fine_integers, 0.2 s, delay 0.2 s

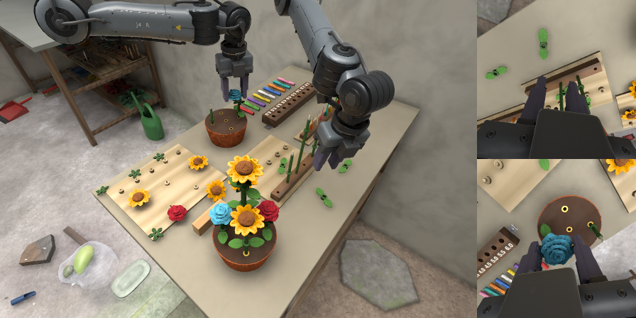R 61 56 176, 1 -1 -100, 0 -100 1, 46. L 374 181 143, -16 -5 -99, -12 -99 7, 30. Base. Camera 723 -150 601, -67 22 -71, 32 95 -2
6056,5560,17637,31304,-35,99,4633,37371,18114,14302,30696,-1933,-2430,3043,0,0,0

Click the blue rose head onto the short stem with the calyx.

5598,6516,18037,31330,-24,77,3737,39336,20491,6901,31237,84,-3209,3043,-15,-15,0
